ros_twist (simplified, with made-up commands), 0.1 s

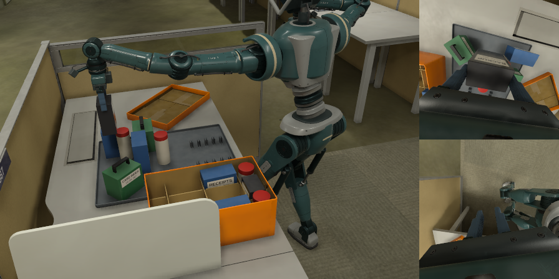R 274 -267 319, 1 0 -100, -100 0 -1, 26. L 298 769 325, 0 1 -100, 91 -41 0, 86. Base. Camera -981 1205 949, 69 -49 -53, -60 -80 -4

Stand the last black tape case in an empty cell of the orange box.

right_twist: {linear: {x: 0.000, y: 0.000, z: 0.000}, angular: {x: 0.00, y: 0.00, z: 0.00}}
right_gripper: {position: 0.026}
left_twist: {linear: {x: 0.001, y: 0.000, z: -0.004}, angular: {x: 0.01, y: 0.02, z: -1.23}}
left_gripper: {position: 0.082}
cmd_vel: {linear: {x: 0.000, y: 0.000}, angular: {z: 0.00}}
